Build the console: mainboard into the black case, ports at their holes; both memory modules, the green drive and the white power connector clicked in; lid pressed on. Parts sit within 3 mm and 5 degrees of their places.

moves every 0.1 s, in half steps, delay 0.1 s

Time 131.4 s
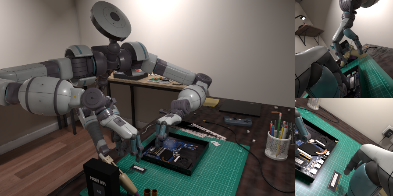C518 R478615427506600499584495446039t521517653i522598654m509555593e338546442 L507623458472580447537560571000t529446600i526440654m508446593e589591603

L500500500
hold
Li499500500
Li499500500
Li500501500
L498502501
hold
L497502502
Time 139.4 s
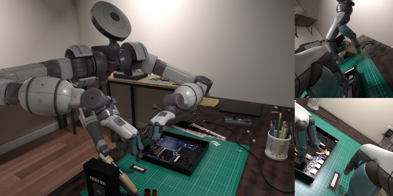C518 R478615427506600499584495446039t521517653i522598654m509555593e338546442 L501622453479588458538547580000t529445600i526440653m508446593e587592591

L500514500i500502500
L500516500i500501500
L500516500
L500516500
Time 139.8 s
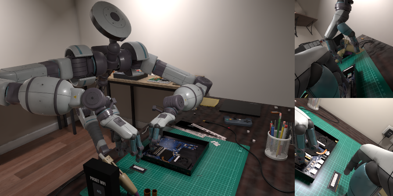C518 R478615427506600499584495446039t521517653i522598654m509555593e338546442 L501624453479588458538547580000t529445600i526440654m508446593e586593592

L499518498
hold
L499514498
hold
L499516498
hold
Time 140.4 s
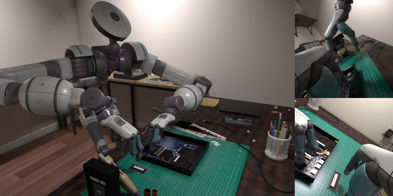C518 R478615427506600499584495446039t521517653i522598654m509555593e338546442 L501624454479588457538548579000t529445600i526439654m508446593e586594592

Li500502499
hold
Li500503499
hold
Li500504499
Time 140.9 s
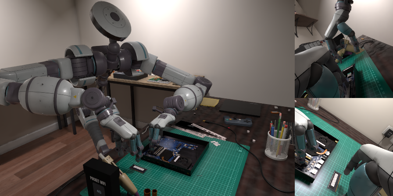C518 R477615427506600499584495446039t521517653i522598654m509555593e338546442 L501624453479588457538548579000t529445600i526439654m508446593e586594592

R502502499 L499514498
R513508500501500502500 L499496498
R522514503 L501478502
R528516503502500503500 L515468516503496498500
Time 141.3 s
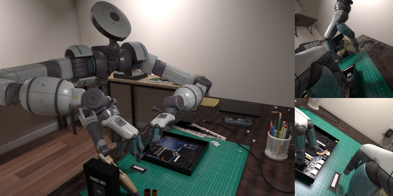C518 R479616427506600500584495446039t521517653i522598654m509555593e339546442 L501623454479588458538547580000t529445600i526441654m508446593e586594592

R528514506502500503500 L533468538503492498500i499500500
R529514508502500503500 L545472556503488498500i500499500
R528516506502502503500 L551476564506484498500
R525516503 L554478564506484498500e517472576
